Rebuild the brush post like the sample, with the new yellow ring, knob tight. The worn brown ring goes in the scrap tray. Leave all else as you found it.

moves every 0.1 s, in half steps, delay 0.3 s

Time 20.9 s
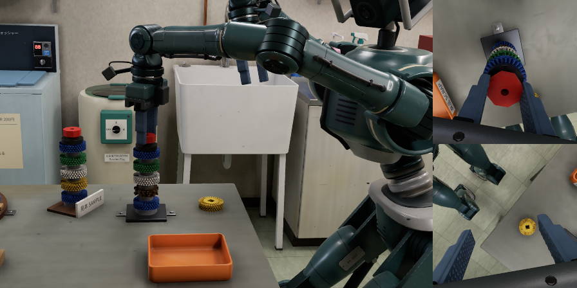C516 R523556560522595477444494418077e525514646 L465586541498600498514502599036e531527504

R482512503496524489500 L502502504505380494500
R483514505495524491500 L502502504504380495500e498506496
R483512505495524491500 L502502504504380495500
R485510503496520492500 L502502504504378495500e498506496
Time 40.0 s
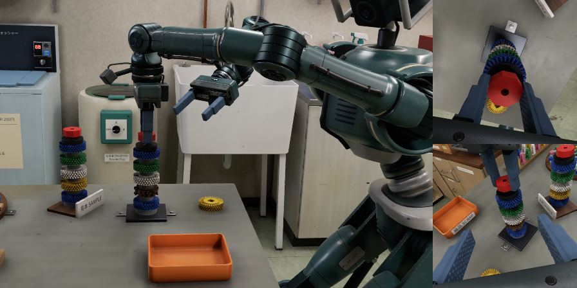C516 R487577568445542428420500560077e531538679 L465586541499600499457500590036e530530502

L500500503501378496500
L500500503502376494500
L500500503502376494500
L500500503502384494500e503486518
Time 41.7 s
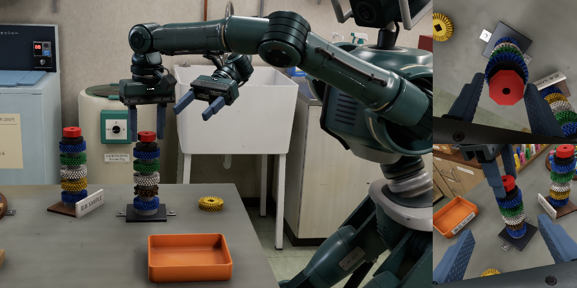C516 R487577568445542428420500560077e531538679 L466585541500600500403500478049e532527505

L501500498499616504500
L501500498499616504500
L500500500500616503500
L500500500500616503500e497508497
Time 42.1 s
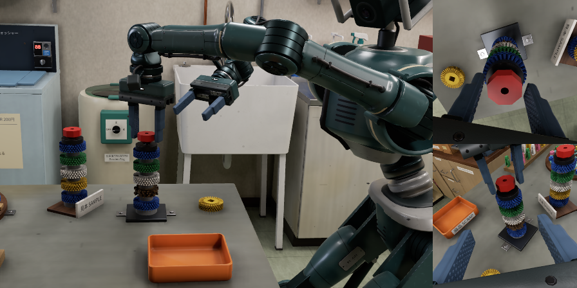C516 R487577568445542428420500560077e531538679 L466586541500600500414500550049e531529503

L498500499502616504500
L500500500501618506500
L500500500499616504500
L500500500499616504500
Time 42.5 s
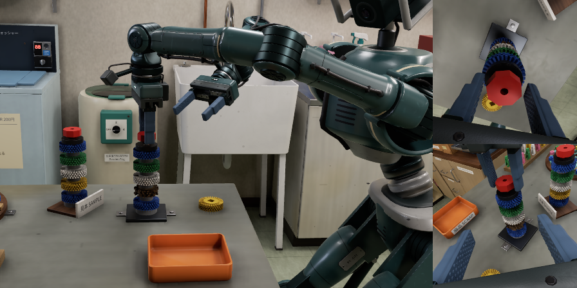C516 R487577568445542428420500560077e531538679 L466585541500600500491500600049e530532502

L500500500500616503500
L500500500500616503500
L500500500500618503500e498504499
L500500500500618503500
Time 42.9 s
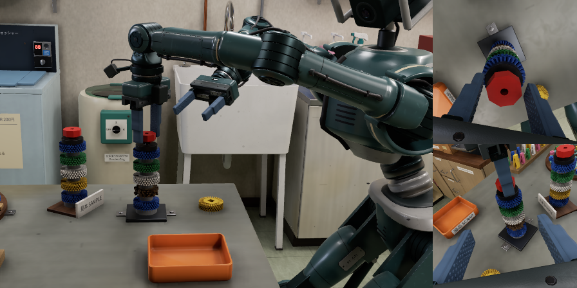C516 R487577568445542428420500560077e531538679 L466585541500600500561500579049e530534500

L500500500500610503500
L500500500500568503500
hold
L500500500500504500500
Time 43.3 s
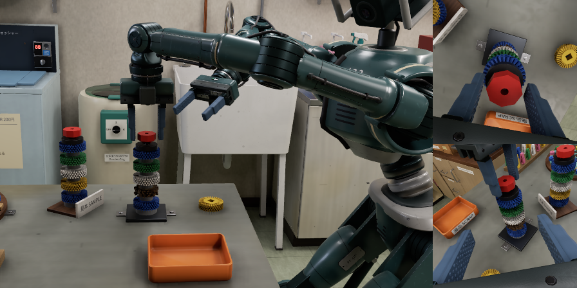C516 R487577568445542428420500560077e531538679 L466586541500600500600500497049e529536500

hold
hold
L500500500500500500460
L500500500500500500460
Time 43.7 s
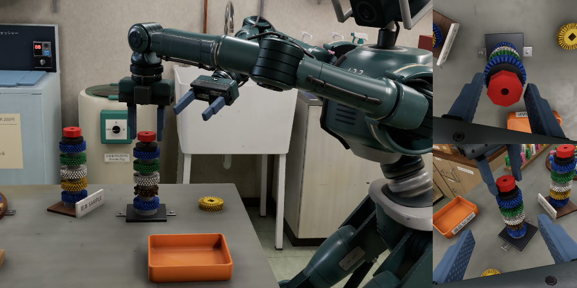C516 R487577568445542428420500560077e531538679 L466585541500600500599500486049e529536500

L500500500500500500460
L500500500500500500462
L500500500500498500500
L500500500500488500500
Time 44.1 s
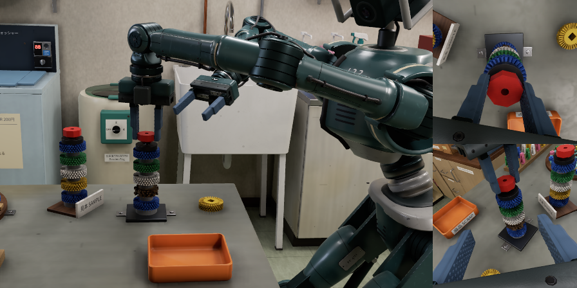C516 R487577568445542428420500560077e531538679 L466586541500600500599500486036e529536500

L500500500500472500500
L500500500500438497500
L500498500500404497500
L500498500501388496500
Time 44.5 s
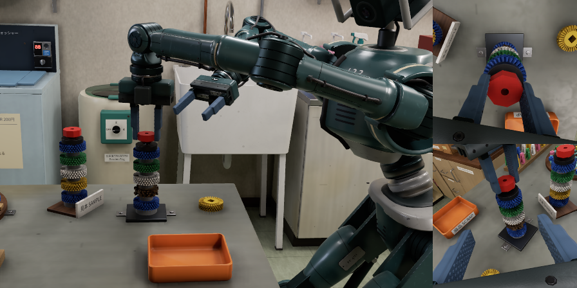C516 R487577568445542428420500560077e531538679 L466586541500600500600500496036e529536500

L500498500501384496500
L502498501502386494500
L502498501502386494500e504484511
L502496501503384493500
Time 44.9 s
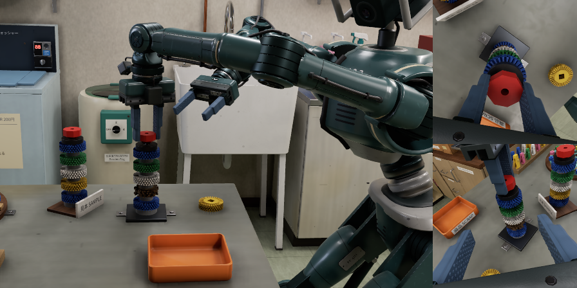C516 R487577568445542428420500560077e531538679 L465585541498600499576502565036e529535500

L502496501504384495500
L502496501504384495500
L500496503504384495500
L500496503504384495500
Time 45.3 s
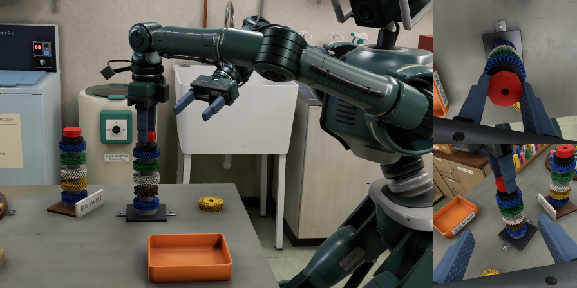C516 R487577568445542428420500560077e531538679 L465585541499600499503502600036e530532502

L500496503503386497500
L500494503501384496500
L500494503501384496500
L500494503501384496500
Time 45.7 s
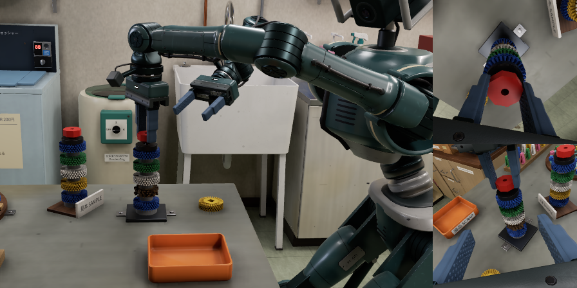C516 R487577568445542428420500560077e531538679 L466585541499600499427500569036e531530503

L500494503501392496500
L502494501501432496500e503490512
L502500501501474498500
hold
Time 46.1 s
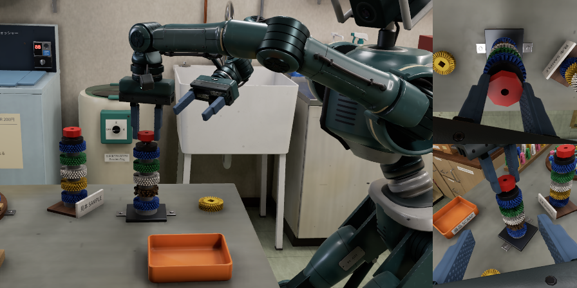C516 R487577568445542428420500560077e531538679 L465584541499600500400499493036e531527504

hold
L500486503
L500470500500502500500
L499466494500508500500
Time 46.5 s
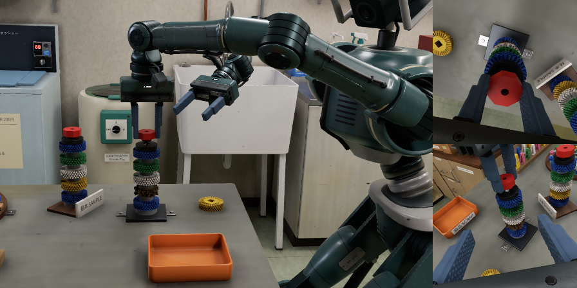C516 R487577568445542428420500560077e531538679 L466584541500600500402500482036e532527505

L499474482500520500500
L498488460499540502500
L498500442500560503500
L500508426500578503500
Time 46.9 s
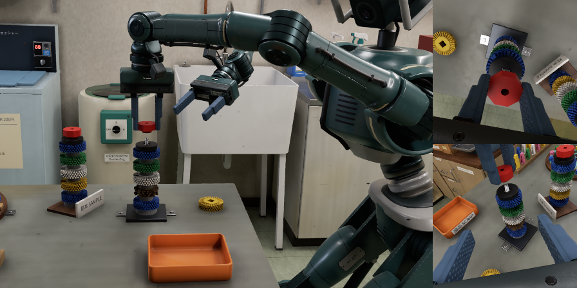C516 R487577568445542428420500560077e531538679 L466579540500600500401500489036e533525505

L499512415500590503500
L499514412500596503500
R498502499 L498518413499596502500
R495514493 L500532423497596503500
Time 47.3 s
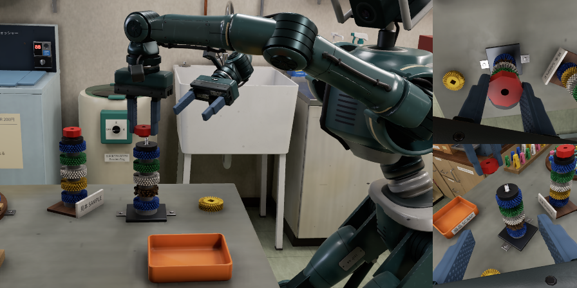C516 R487577568445542428420500560077e531538679 L465579527500600500406500533036e534526497

R487528484 L500552436499594504500e508524455
R476552473 L498576460500584503500
R466570462 L499596479499576502500
R461582456e454584455 L501608493499570502500
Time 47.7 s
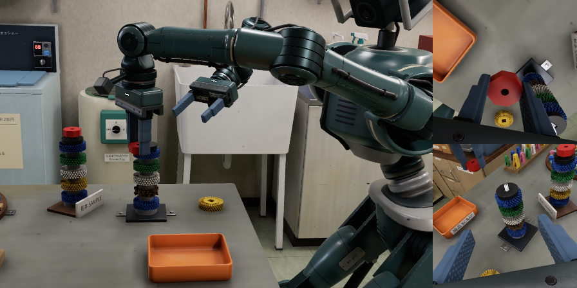C516 R485580566445542428420500560077e529540678 L465586509500600500457500590036e536532483

R461584453e460606457 L501608498500564503500
R459580452e471612456 L500602500500558503500
R456570452e479598452 L500592500500552503500
R459552455e485576452 L500570500499540502500
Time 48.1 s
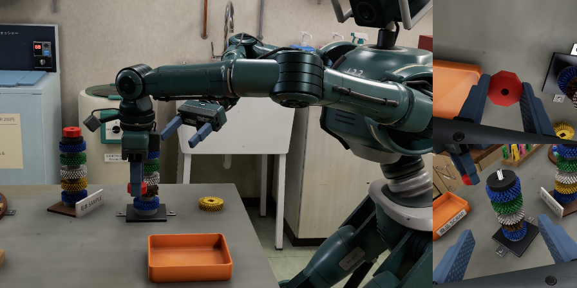C516 R477596557445542428420500560077e520557669 L465608506500600500508500600036e535542479

R467530461 L500542500500524500500
R482512478 L500518500500510500500
R493504492
hold
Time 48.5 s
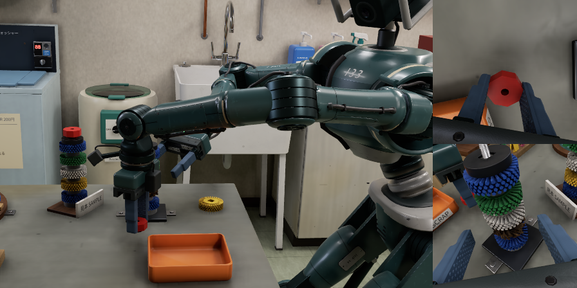C516 R469608548445543428420500560077e516572659 L465623506500600500536500593036e533550479

hold
hold
R495500493 L500508500
R488502486 L500518500
R482504475 L500524500500502500500
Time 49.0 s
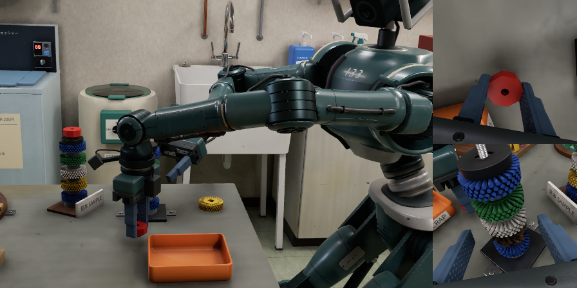C516 R468608547445542428420500560077e516573658 L465624506500600500537500593036e533551479

R478504470 L500522500
R480504474 L502514501
R485502480
R490502490
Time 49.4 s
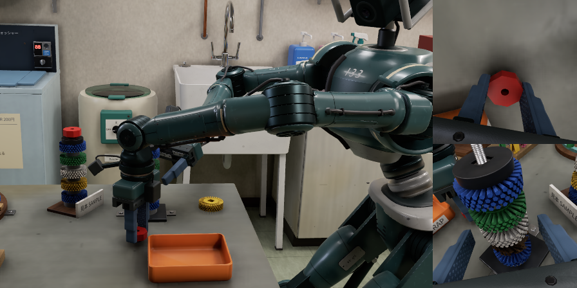C516 R465609543445542428420500560077e514573653 L465628506500600500538500592036e533553479

hold
R500500500
hold
R500500500500500500460 L500504500500500500514
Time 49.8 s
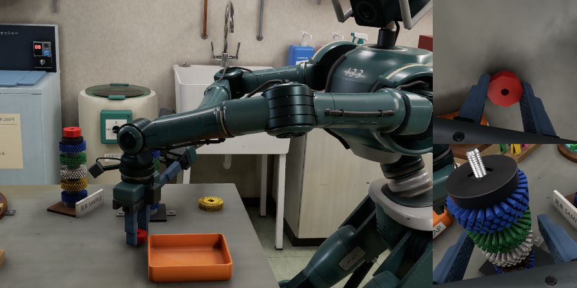C516 R462609540445542428420500560077e513573650 L465628506500600500538500592036e533553479

R500502500500500500460
R500502500500500500460
R500500500500500500460
R500498500500500500460
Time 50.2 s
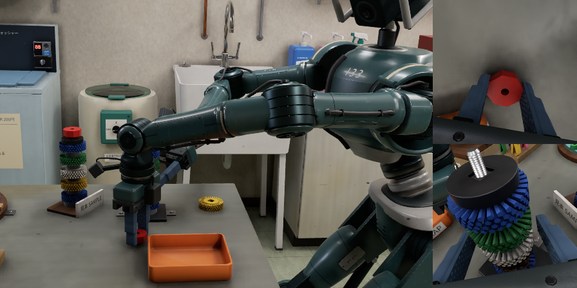C516 R463609540445542428420500560069e513573650 L465629506500600500538500592041e533553479

R500498500500500500490
R500498500500500500490 L500496500
R500494500500500500490 L500484500
R498486499 L502468501502500501500
R500472500 L505446507502500504500
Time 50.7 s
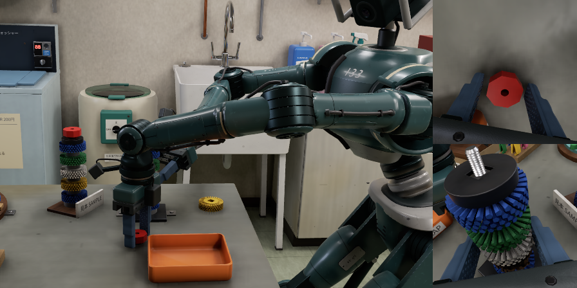C516 R463609540445542428420500560057e513573650 L465629506500600500538500592050e533553479

R500462500e496468505 L510434513504500508500
R500454500e494458501 L520438526509500520500
R500452500 L531452541513498531500
R500452500 L541462551516498538500
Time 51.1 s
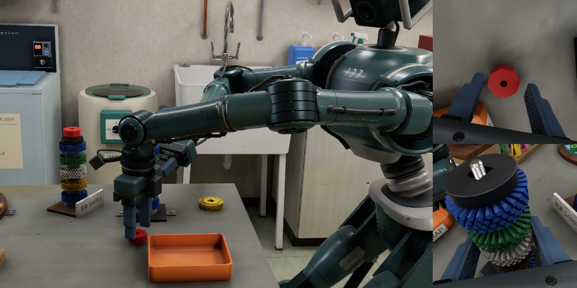C516 R462605540445542428420500560057e512570650 L466621507498600501538500592050e535547476

R500456500 L546464558517500542500e561462444
R500470500 L549466560519500543500e557470451
R500482500 L552466560519500543500e551482459
R500492500 L552468557519500541500e542498464
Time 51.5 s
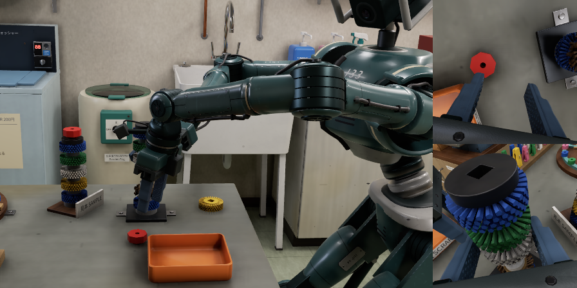C516 R462595540445542428420500560057e512562651 L473611515474596510537501593050e547539464

L547468553517500537500e531508471
R500500500 L536474542513500528500e519514479
L523484529509500520500e510514488
L510492513e504506495
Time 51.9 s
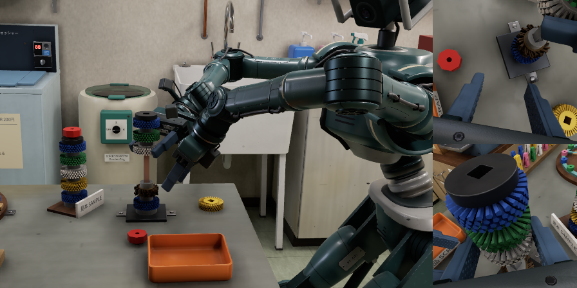C516 R463592540445542428420500560057e512560651 L483604527445581522538500593050e556538456

Le501500498
L498500499500500500500
hold
hold
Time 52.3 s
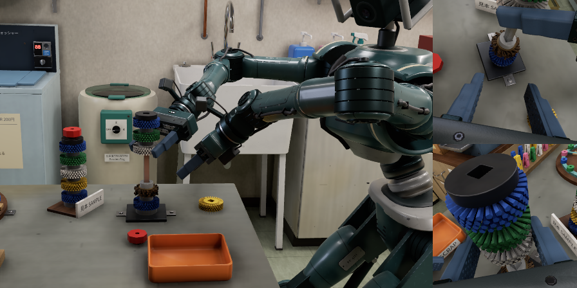C516 R462592540445542428420500560057e512560651 L487601532436572526538500593050e557539454

R500492500 L500500500500500500523
R500482500
R500466500
R500456500
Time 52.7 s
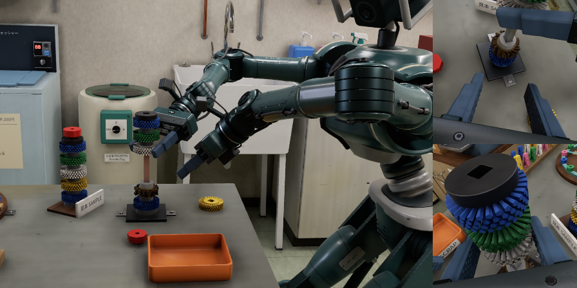C516 R462592540445542428420500560057e512559651 L487601532436572526538500593050e557539454

R500454503
R497460507e505464507
R492472517
R486486527
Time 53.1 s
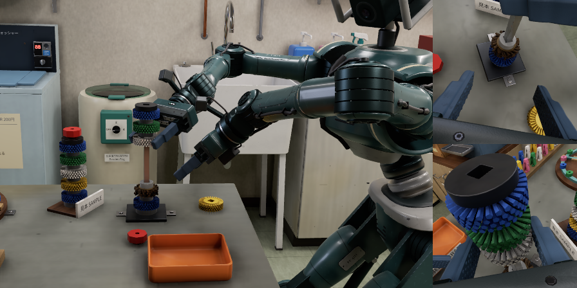C516 R462586540445542428420500560057e512555651 L487601532436572526538500593073e557539454

R481496543
R473498556 L499500502
R471500564e520482542 L489504504
R469500567e523476542 L477510510
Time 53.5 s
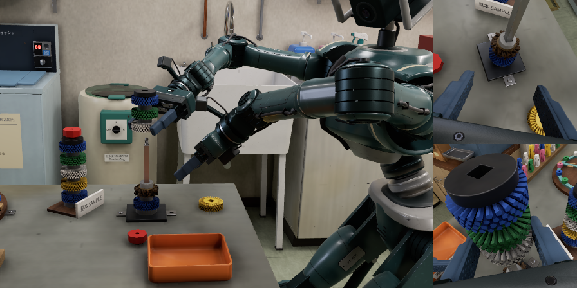C516 R461580543445542428420500560057e513550653 L487601532436572526538500593073e557539454

R466498571e524476540 L458518517
R468498569e522476533 L444522522
R472500560e522474528 L451520520
R476500550e516480518 L467512515
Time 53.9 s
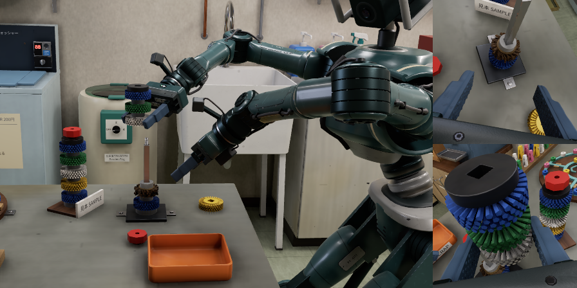C516 R454580558445542428420500560057e519546664 L483602534436572526538500593073e553540457

R482500535e512490514 L485504506
R490498522
R497500510 L500500500
R499500504500502500500
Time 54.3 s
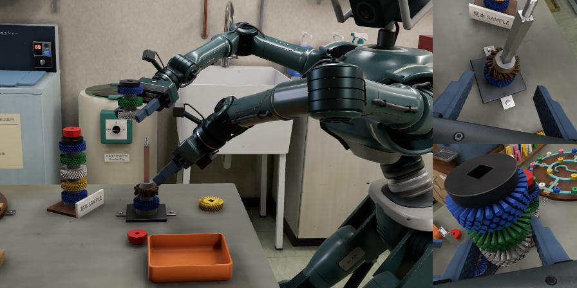C516 R449580570445542428420500560057e522542669 L474606538436572526538500593073e547541462

R500500500
hold
hold
L489512501
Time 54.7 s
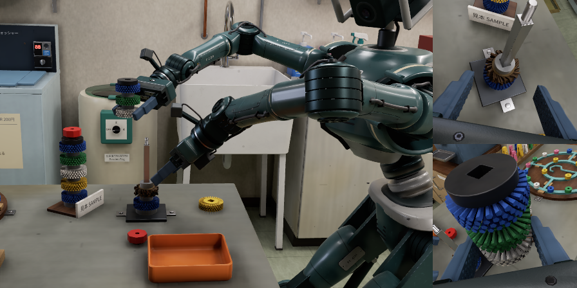C516 R448580572445542428421500561057e523542670 L474606538436572526538500593073e547541462

L475526506
L463538511
L458538515
L459530513
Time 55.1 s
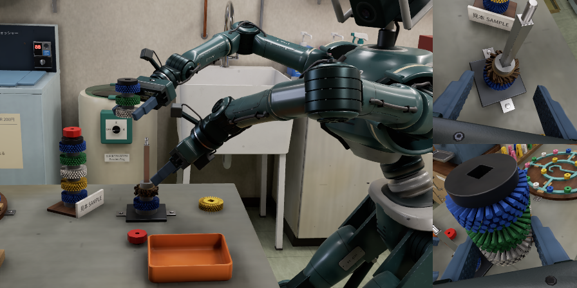C516 R448580572445542428421500561057e523542669 L473607538436572526538500593073e546543464

L468520511e479506527
L483510505e490502512
Le496500505
hold
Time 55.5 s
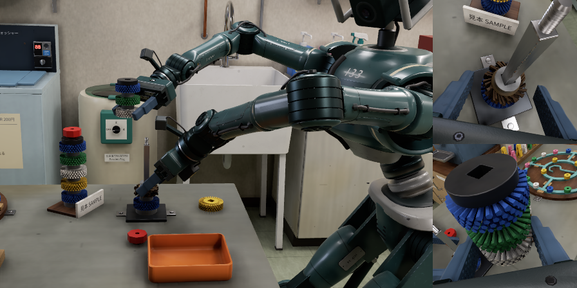C516 R448580572445542428421500561057e523542669 L465614541436572526538500592073e541547468

L500498500
L499498502500500500460
L500500500500500500460
L500500500500500500460
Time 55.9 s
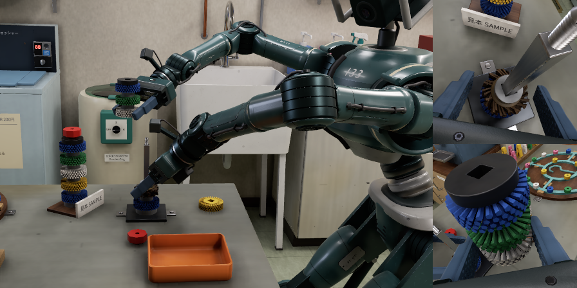C516 R448580572445542428421500561057e522541669 L463615541436572526538500592073e539547470

L500500500500500500460
L500500497500500500490
L500500497500500500490
L501498498500500500490
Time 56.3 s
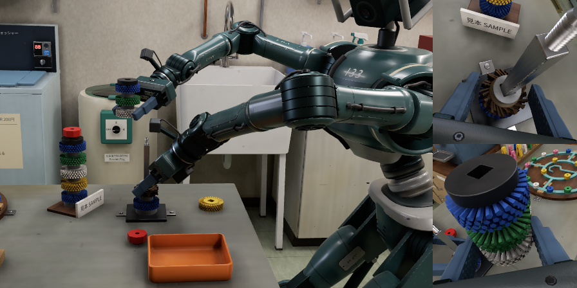C516 R448580572445542428421500561057e523541669 L463615542436572527538500592056e539547470

L501490498
L502476501
L502454501
L502436501
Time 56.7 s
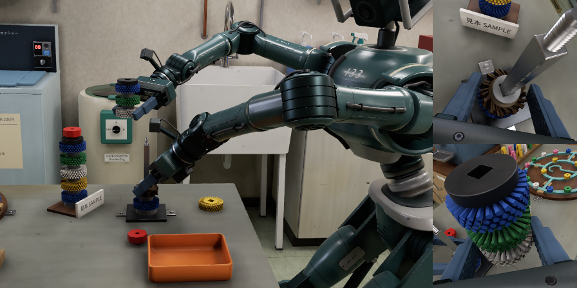C516 R448580572445542428421500561057e523542669 L463615542436572527538500592056e539547470

L500428500e514458498
L500432500e514456501
L500448500
L500466500
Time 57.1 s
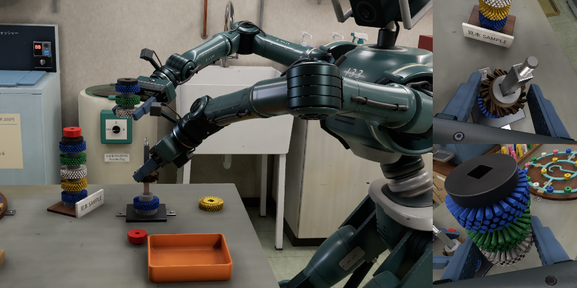C516 R448580572445542428421500561057e522541669 L463604542436572527538500592056e541542469

L500482500
hold
hold
hold
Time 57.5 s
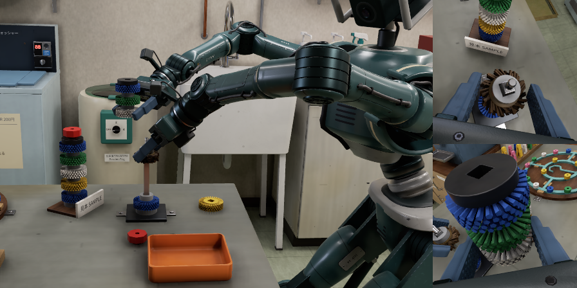C516 R448580572445542428421500561057e523542669 L463595541436572526538500592056e543535469

L500488500
L500472500
L500448500
L500434500
L502436494e517470498
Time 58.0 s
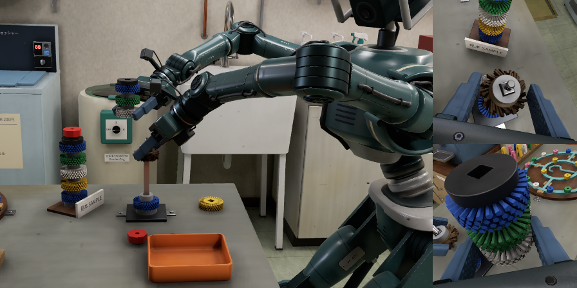C516 R448580572445542428421500561057e523542669 L463593541436572526538500592056e544534469

L506452487500498500500
L514476470500496500500
L522496453500494500500
L530510434500492500500
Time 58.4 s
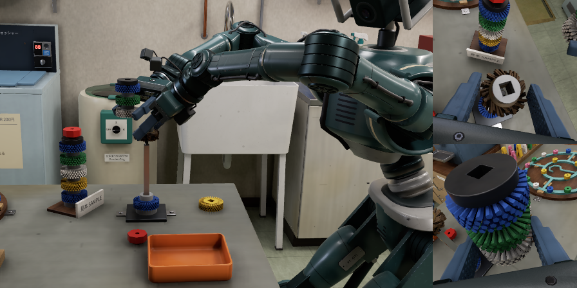C516 R448580572445542428421500561057e523542669 L464580541436572526538500593056e547528469

L537516419500490500500
L540520412500490500500e562518442
L540520409500490500500e567520446
L540520412500490500500e568526450
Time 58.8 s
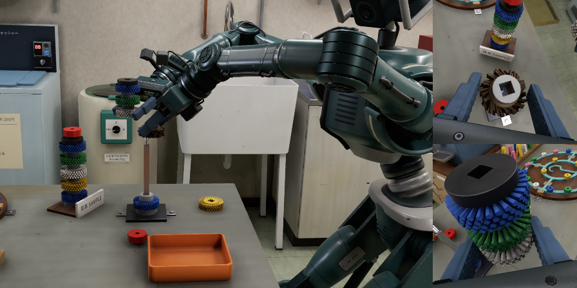C516 R448580572445542428421500561057e523542669 L469580529435572523533500594056e556531459

L540520412500488500500e569534453
L540522412500488500500e571536457
L539526413497490500500e571538462
L537538419498490499500e566542469
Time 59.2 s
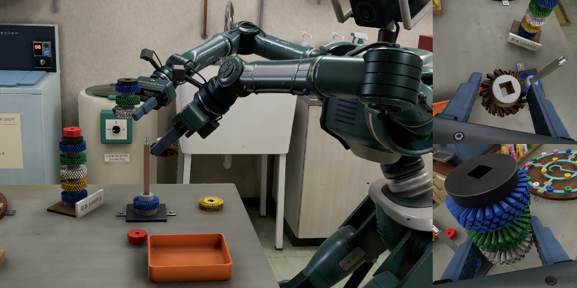C516 R448580572445542428421500561057e523542669 L477584510433572518526500597056e571536448

L533552427500490500500
L526568439500492500500
L520578452500494500500
L514584470498496499500e516540493
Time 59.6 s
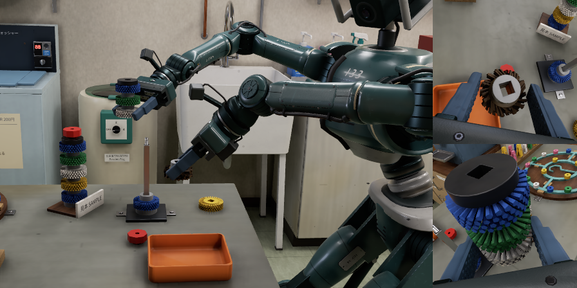C516 R448580572445542428421500561057e523541669 L485591492432572513518500598056e586545440

L508580483e504538495
L503560493e496526499
L503538497e498510499
L500518500
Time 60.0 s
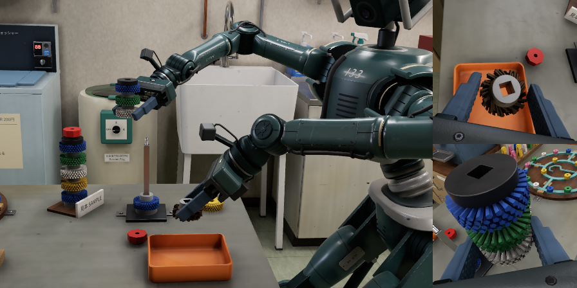C516 R448580572445542428421500561057e523542669 L489607484432572510515500599056e590554439

R500500500
L500500500
hold
hold
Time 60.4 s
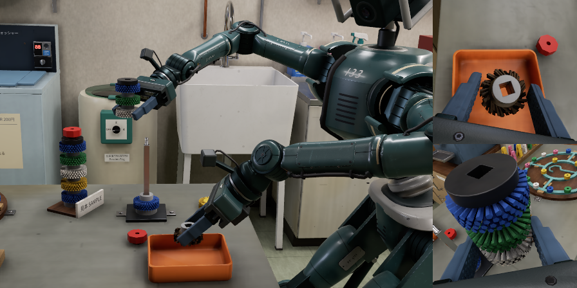C516 R448580572445542428421500561057e522541669 L489615483431572510515500599056e589555439

hold
L500508500
L498518499
L497532497
L497540497
L497538500
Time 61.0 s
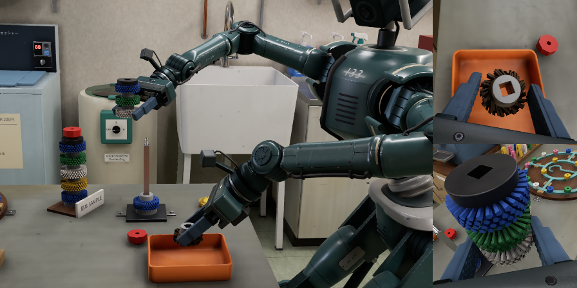C516 R448580572445542428421500561057e522541669 L489616483431572510515500599056e589556439

L500532500
L500524500
L500518500
L500510500
